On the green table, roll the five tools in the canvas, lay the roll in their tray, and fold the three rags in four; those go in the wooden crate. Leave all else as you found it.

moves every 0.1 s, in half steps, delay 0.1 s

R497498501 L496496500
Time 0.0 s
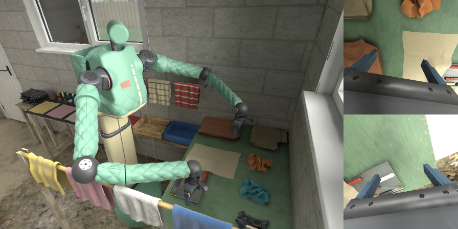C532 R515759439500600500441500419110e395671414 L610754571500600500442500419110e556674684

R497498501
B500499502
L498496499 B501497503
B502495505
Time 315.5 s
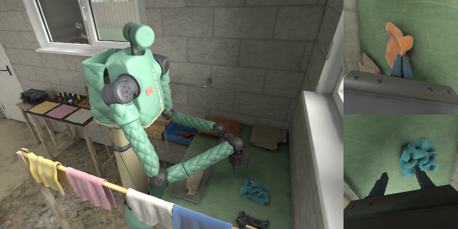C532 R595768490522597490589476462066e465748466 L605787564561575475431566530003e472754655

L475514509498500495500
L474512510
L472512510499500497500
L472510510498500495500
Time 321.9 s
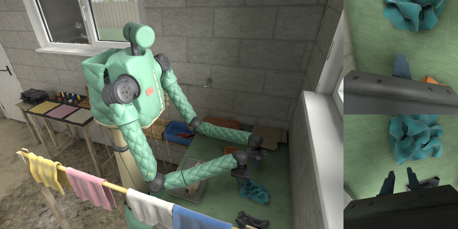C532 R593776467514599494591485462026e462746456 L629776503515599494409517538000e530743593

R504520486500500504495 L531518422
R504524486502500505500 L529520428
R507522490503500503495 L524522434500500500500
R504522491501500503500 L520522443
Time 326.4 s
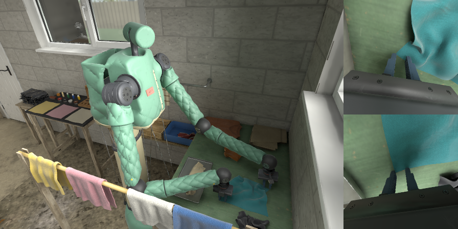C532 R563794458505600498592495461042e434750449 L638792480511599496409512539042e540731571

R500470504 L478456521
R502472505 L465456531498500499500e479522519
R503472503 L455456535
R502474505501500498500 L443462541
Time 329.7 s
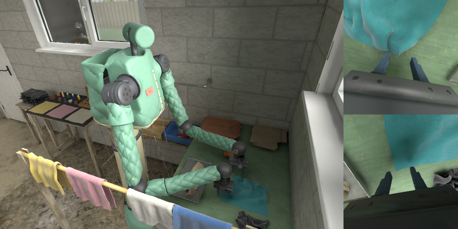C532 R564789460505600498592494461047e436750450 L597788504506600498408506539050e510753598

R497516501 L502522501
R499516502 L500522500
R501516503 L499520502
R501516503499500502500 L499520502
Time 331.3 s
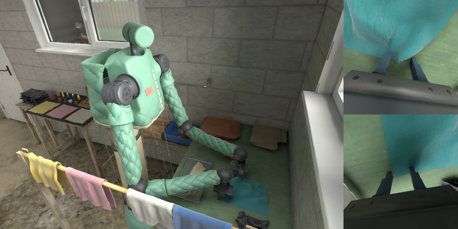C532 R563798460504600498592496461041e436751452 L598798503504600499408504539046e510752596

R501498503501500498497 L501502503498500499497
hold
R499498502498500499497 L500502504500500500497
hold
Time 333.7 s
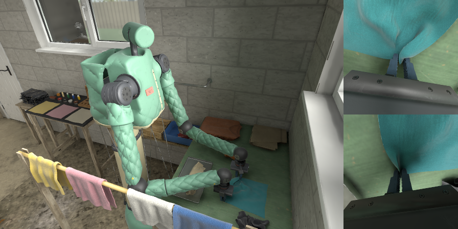C532 R564798460504600498592495461003e435751452 L599798503505600498408505539014e510752597

L498504504502500501497
hold
L496504505499500502497
hold
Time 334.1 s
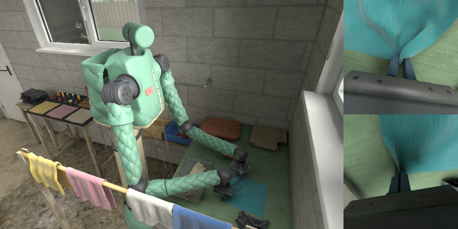C532 R564798460504600498592496461003e436751452 L599798503505600499408505539012e511752597

L497504503501500503497
hold
hold
hold
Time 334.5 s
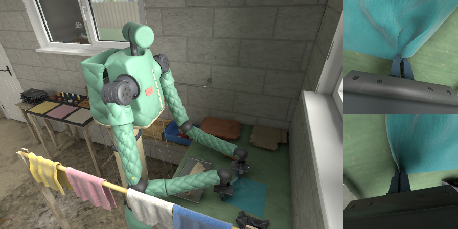C532 R564798460504600498592496461003e436751452 L599798503504600498408505539005e511752597

L498504504500500500497
hold
hold
hold
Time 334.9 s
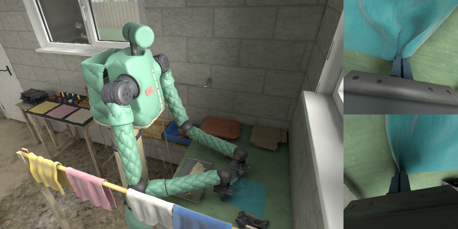C532 R564798460504600498592496461003e436751452 L599798503505600498408505539003e511752597

hold
L498502504500500500506
Re508508521
Re509516545
Re510518559
Re508512547
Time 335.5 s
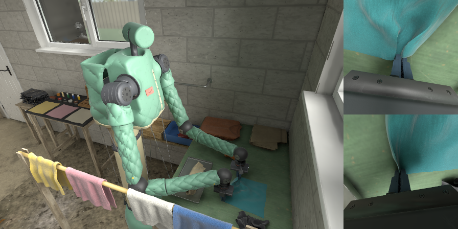C532 R564798460504600499592496461003e436752456 L599798503505600498408505539003e510752597

hold
hold
hold
R501488503496500498500 L498490506501500498505
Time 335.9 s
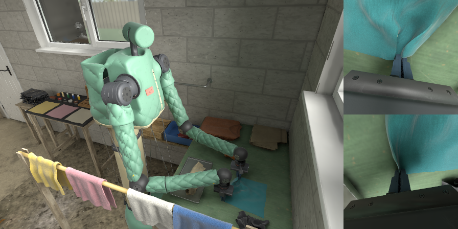C532 R564798460504600498592496461003e435754462 L599798503505600498408505539003e510752597

R505474504495500496500 L499478508500500496500
R508464508496500494500 L498468510498500495500
R508460508499500493500 L497462512496498494500
R508460508499500493500 L497458512496500494500
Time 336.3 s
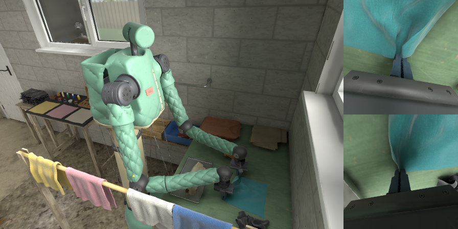C532 R565794461507600496592493461003e435754462 L599795504507600498408507539003e510753599

R506460507498500495500 L500458511496500494500
R508458508496498494500e514500504 L500456511499500493500
R508456506496498494500 L499456513499500493500
R508452506497500492500 L497454512497500492500e500500504
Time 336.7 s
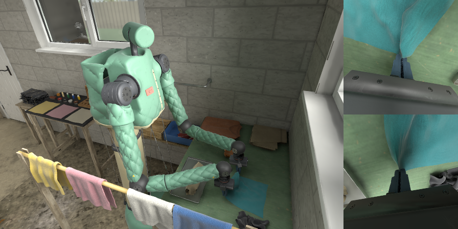C532 R566786462511599495591488461003e436754461 L599787506512599496409512539003e509753602

R508448506497500492500 L499450513497500492500e498500504
R510444507498500490500 L497446512495500491500
R510442507496500489500 L498442514495500491500
R509440504495500491500 L497440516497500492500
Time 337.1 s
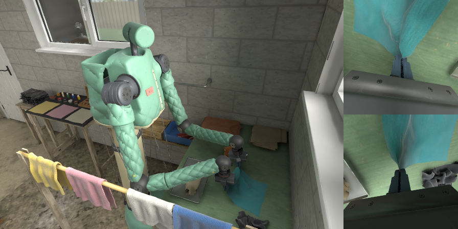C532 R569776463517598493591482462003e437754461 L599777508517598493410518538003e508754604

R508438506495500491500 L499438517497500492500
R508438506497500492500 L497438516496500489500
R508438508497500492500 L496438515496500489500
R508436508496500489500e523496501 L495436517497500492500
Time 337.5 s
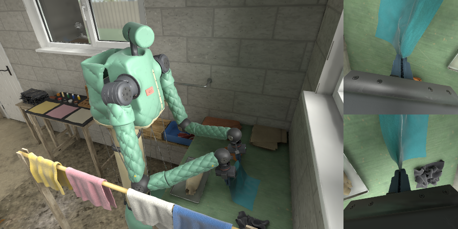C532 R571764463523597490589475462003e439753459 L598765511523597490411525538003e509754608

R507436509496500489500e523498503 L495436517497500492500
R504436511496500489500e522496501 L492436518495500491500
R500436511497500492500e521494496 L489436519496500489500
R494436513497500492500e519494497 L487436520498500490500e505498504
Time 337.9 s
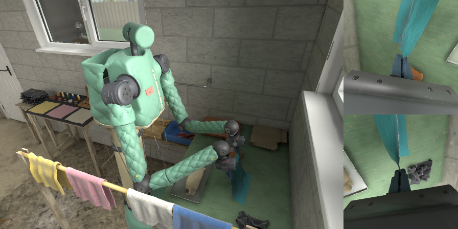C532 R572750465530594487587467463003e443752459 L597750515530595487413533537003e510753612

R492434514495500491500e518496499 L484434522497500492500
R488436517495500491500 L480436522495500491500
R486434518496500489500 L479434524496500489500
R483434519498500490500 L477434523498500490500
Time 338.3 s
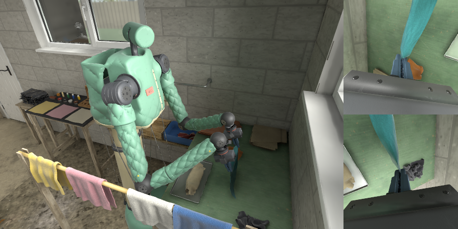C532 R571737468536592484585461464003e445751459 L594737519536592485415539536003e510753614

R483438519497500492500 L479438524497500492500
R488458512 L485460515
hold
L497496501
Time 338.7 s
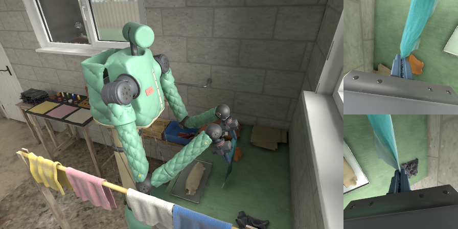C532 R568727471540590483583456465003e446751458 L590728523540590483417544535003e511753616

hold
hold
hold
hold
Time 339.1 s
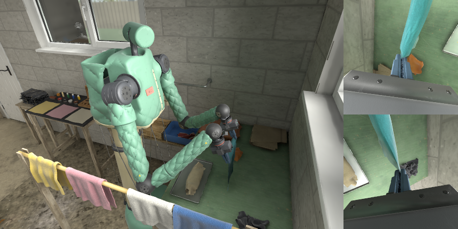C532 R568727471540590483583457465003e446751458 L590727523540590483417544535003e511753616

L496498500
hold
L498498499
hold
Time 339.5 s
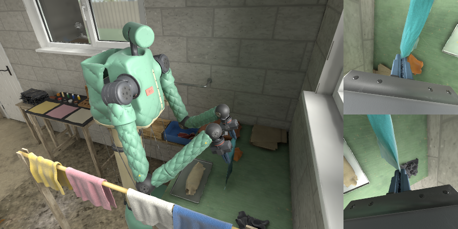C532 R568727471540590483583457465003e446751458 L590727523540590483417544535003e511753616

hold
hold
R475502509 L478502515
R455510513 L460508526e467510521
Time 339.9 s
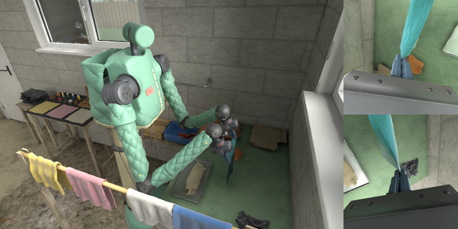C532 R568727471540590483583457465003e446751458 L590727523540590483417544535003e511753616

R452514514499500497500 L458514528
R463516510 L468518519
R481524503500500500500e479506508 L484524511
R496530498 L497528503
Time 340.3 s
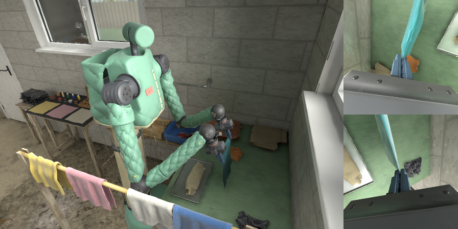C532 R559730474541590483583455465003e436753459 L582731527540590483417544535003e503755622

R503532499500500504500 L504532502501498503500
R501530498 L504532502
R504530495501502503500 L506530501501500503500
R509528493501502503500 L511528500503500503500
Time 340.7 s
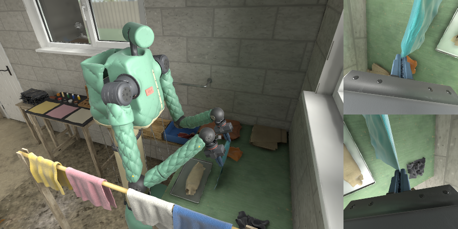C532 R560738473539591484584458465003e433754460 L583738527539591484416542535003e500756623

R517524490500500504500 L519526495503500503500
R525526487500500504500 L527526492503500503500
R530526485500500504500 L533526488502500505500
R532526486502500505500 L535524489e518496477
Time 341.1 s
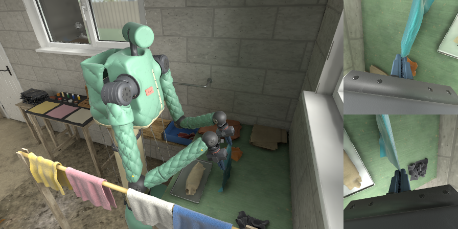C532 R563743472537592484584460464003e435754460 L586743526537592485415540536003e502755623

R532524486502500505500 L533524490503500503500
R530526487502500505500 L530526491502500505500
R528526486500500504500e530496506 L530524491502500505500
R528526486500502504500e533496505 L531526489502500505500
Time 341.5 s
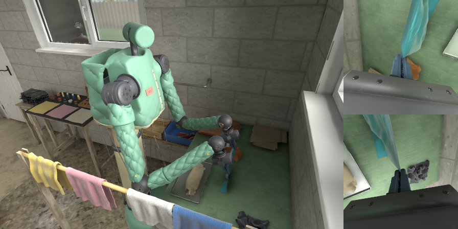C532 R570749469533593486586464464003e440753460 L593749523533593486414536537003e505755619

R528524486502502505500e534494502 L531526489502500505500
R530526485502500505500e536492498 L533528490502500505500
R531526483502500505500 L533526490502500505500
R531526483502500505500 L533526490502500505500
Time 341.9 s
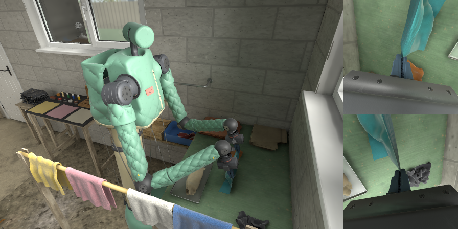C532 R576755467530595488587468463003e445752460 L599755520529595488413532537003e508754616

R531524483502500505500 L533524490502498505500
R530524485499500506500 L535524489503498503500
R532524486499500506500 L535524489503500503500
R533524484502500505500 L533524490502500505500
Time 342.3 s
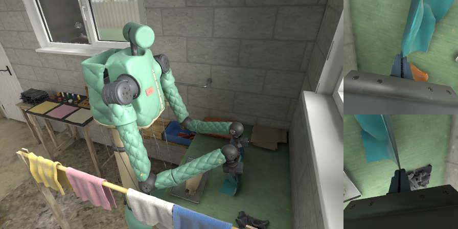C532 R583761463525596489589473463003e452750460 L607762517525596490411527537003e514752611

R533524484502502505500 L535524489502500505500
R533522484502502505500 L535524489502500505500
R533522484502500505500 L533524488502500505500
R534524482502500505500 L536522487502500505500e530484465
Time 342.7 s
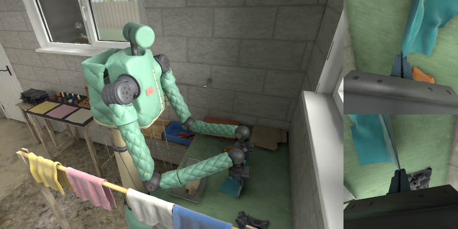C532 R590766461522597491589476462003e457749460 L613767515522597491411524538003e518750608

R537522481500500504500 L540522487503500503500
R541524481e550484506 L543524486503500503500
R544526480499500502500 L546526485
R542526479501500503500 L544524484501500503500
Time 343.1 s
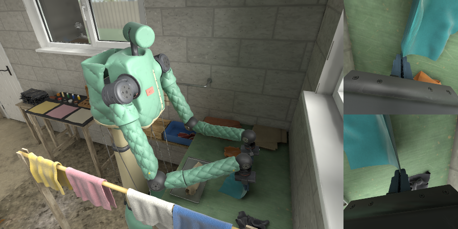C532 R599773457519598492590480462003e466746460 L622773511518598493410519538003e524747601

R534518482500500504500 L538518488
R525510487 L525512493501498503500
R509500495499500502500 L509502499
R494492499501502503500 L496492505501500503500
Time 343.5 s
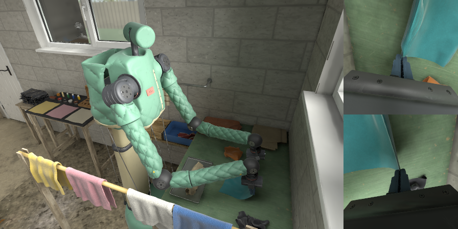C532 R605777454516598493591482462003e471744460 L628777508516598493409518538003e528745598

R481482505 L483482510
R472476510501500503500 L474476515503500503500
R461470514500500504500 L463470521
R456466516 L458466521503500503500
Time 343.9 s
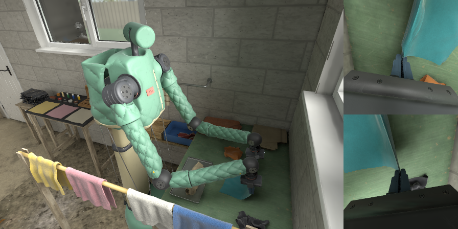C532 R601774456515599494591484461003e468745460 L624774510514599494409515538003e526746600

R468476513 L470476515
R485488504
hold
hold
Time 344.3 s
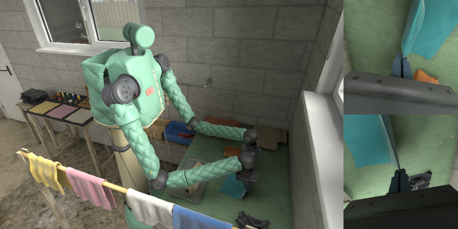C532 R596770458514599494591485461003e466746460 L619770512513599495409514539003e525747601

L501498503
hold
R492494503498500499500 L498496506499500497500
R480492511496500494500 L494498508497500492500
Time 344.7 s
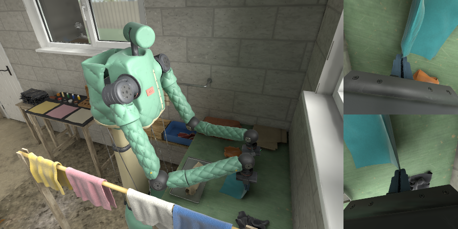C532 R596770458513599494591485461003e465746460 L620771512513599495409514539003e524747602

R468492519494500489500 L493500512495500487500
R463494521493500486500 L490498513495500487500e479510513
R463494519495500487500 L488500512495500487500e477510514
R464500517495500487500e460516511 L484502513495500487500
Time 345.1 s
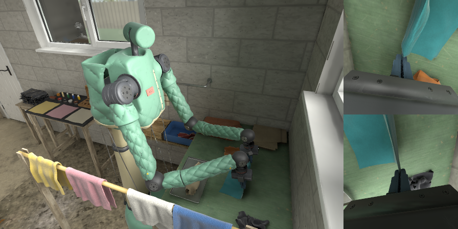C532 R591769461520598491590478462003e458749460 L618771514520598492410522538003e521749605

R466504518494500489500 L481506514495500487500
R465506520494500489500 L478506517495500487500
R466506518494500489500 L477506518495500487500
R466510518494500489500 L474508519497500488500
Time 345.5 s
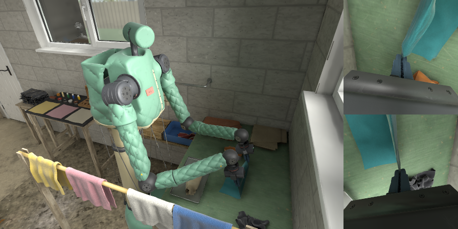C532 R583770466529595487587468463003e444753463 L613772516530595488413532537003e512753613

R467510516495500487500 L473510517497498488500
R467514516495500487500 L475512518495498487500
R468518514494500489500 L475516518494500489500
R470522515494500489500 L475518518495500487500
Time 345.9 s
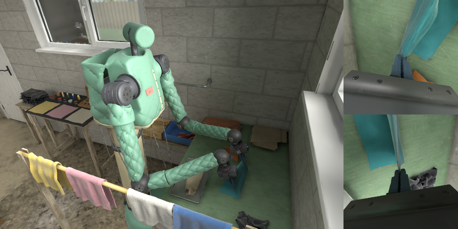C532 R578773469537592485585460464003e436754463 L609775519537592485415539536003e506755618

R471524516494500489500 L476522516495500487500
R472526514495500487500e454506515 L477524514495500487500
R476526511495500487500 L481522514496500489500
R478528510496500489500 L481524514496500489500
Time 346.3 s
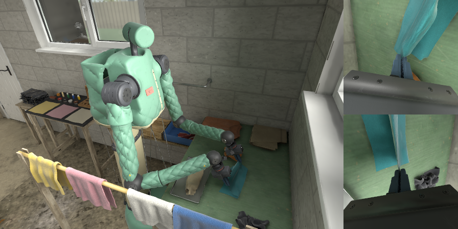C532 R572778473544588481581452466003e426756465 L604779522544588481419548534003e498756625

R482526507495500491500 L484526513496500489500
R482526507495502491500 L484526511496500489500
R484528506495502491500 L487526510498500490500e471504512
R484530506496500489500 L487528510498500490500
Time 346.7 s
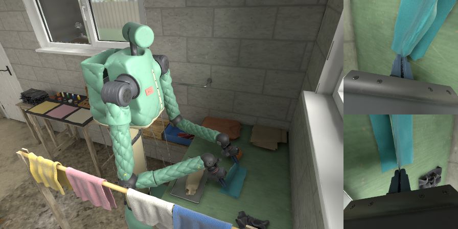C532 R568784475550584479577446467003e417757467 L600784524550584479423554533003e491757631

R488526503495500491500 L490526509498500490500
R488526502496500494500 L491524507497500492500
R491524501498500495500 L493524506496500494500
R491524501498500495500 L494526504498500495500
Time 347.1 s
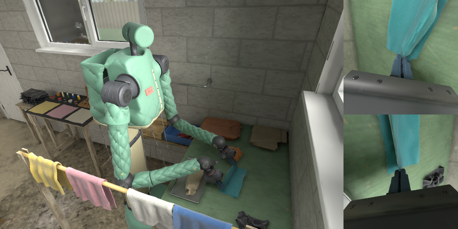C532 R565791476555580477574440469003e411757469 L597791526555580477426560532003e485757634

R493520501 L496520505
L498510504
R499500497498500499500
R499498497
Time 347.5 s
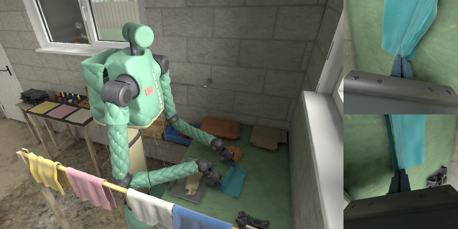C532 R564794477556579476573439469003e409757470 L596794526557579476427561531003e483758635

hold
R499498497500500500516 L501498503500498500515
hold
hold
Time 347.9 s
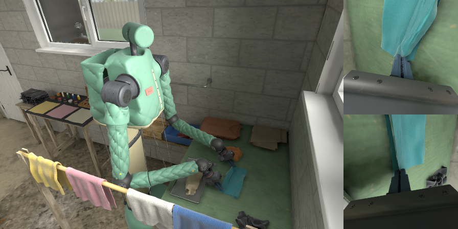C532 R564794477557579476573438470003e409757469 L596795526557579476427561531005e483758634

hold
L498496499
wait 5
R498498499 L500498500
hold
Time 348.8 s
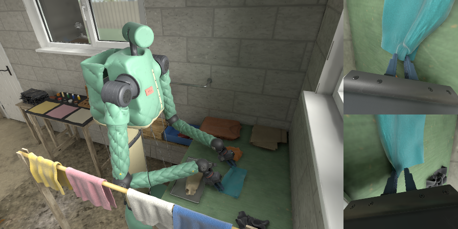C532 R565794476557579476573438470019e409757469 L597795526557579477427561531018e483758634

L500498500
hold
hold
hold
R482492507 L482492507
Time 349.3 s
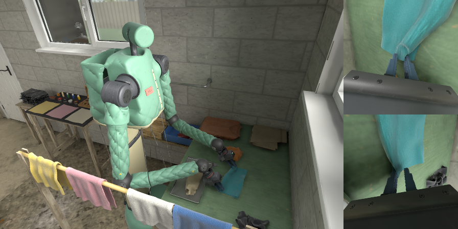C532 R564794476557579476573438470019e409757469 L597795526557579477427561531018e483758634

R468486514501500503500 L468486514501500503500
R465480515502500505500 L465478515
R476474509502500505500 L474472510502500505500
R487468505504500511500 L484468506505500513500
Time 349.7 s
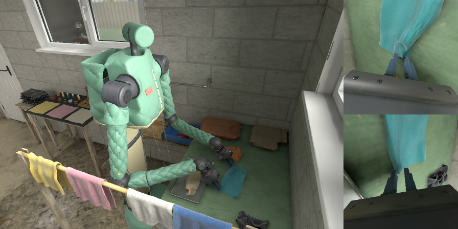C532 R559792478555580477574440469019e405756469 L591792528555580477426560531018e480757637

R497460501507500518500 L495460502507500518500
R505454498509502524500e555504500 L500454500508500521500
R510450498509502524500e565504502 L500450500509500524500
R514452497510500526500e576502500 L503452497512500527500
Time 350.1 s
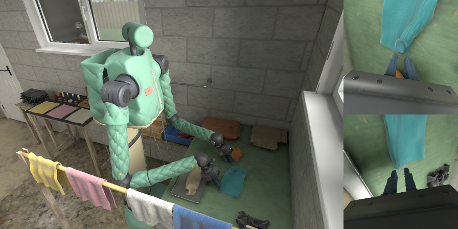C532 R559785478546587480580450466019e411757468 L590785529546586481420550533018e485757635

R522456494512500529500 L506456492513500530500
R536460492513500532500 L513460484513500532500e568494429
R543464490513500530500 L518464479512500529500e567490424
R531476494509500519500 L513478486507500518500
